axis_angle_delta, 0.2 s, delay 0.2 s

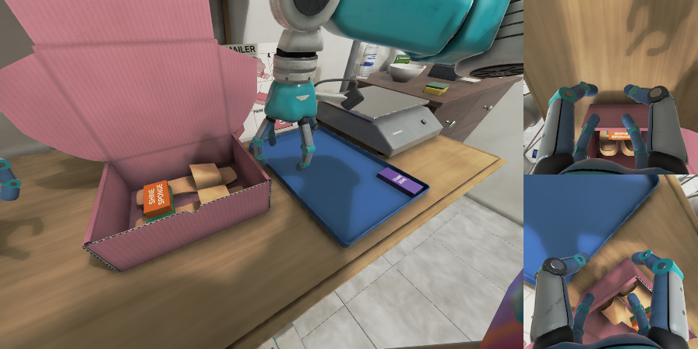R 376 -214 132, 0 0 -100, 1 100 0, 79, tips 0 -46 123, 46 0 123, 0 46 123, -46 0 123. L 435 213 146, -1 0 -100, 73 68 -1, 52, tips 0 33 123, 33 0 123, 0 -33 123, -33 0 123. Base. Head -29 41. Camera 151 -40 321, 66 -36 -66, -48 -88 0

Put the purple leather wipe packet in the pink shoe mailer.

right position: -3.1 -9.1 0.2; rotation: -0.02 0.01 -1.00 15.9; gripper: 7.9; thumb: 0.0 0.0 0.0; index: 0.0 0.0 0.0; middle: 0.0 0.0 0.0; ring: 0.0 0.0 0.0
left position: 0.0 0.0 0.0; gripper: 5.2; thumb: 0.0 0.0 0.0; index: 0.0 0.0 0.0; middle: 0.0 0.0 -0.1; ring: 0.0 0.0 0.0
base: 0.0 0.0 0.0
head: 0.1 0.0
